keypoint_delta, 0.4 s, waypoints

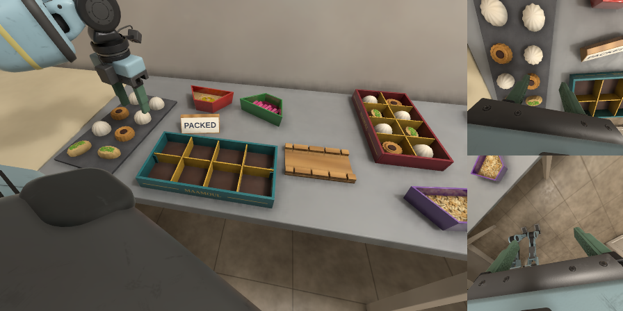R 436 131 -62, 0 100 1, 81 0 -58, 110. L -253 308 459, 0 100 0, 89 0 -46, 60. Base. Camera 405, 0 74 67, 100 0 0

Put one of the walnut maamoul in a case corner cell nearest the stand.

R500500500 L483535548493500492505498512 B500500500
